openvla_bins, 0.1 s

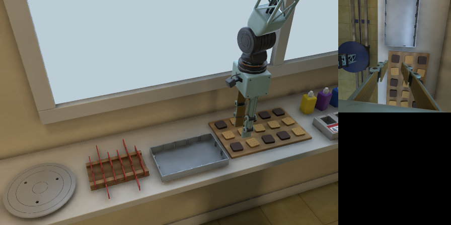R 265 49 1191, 1 80 60, -24 -58 78, 52. Camera 873, -1 -80 -60

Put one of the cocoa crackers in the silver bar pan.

128 130 130 128 128 128 75
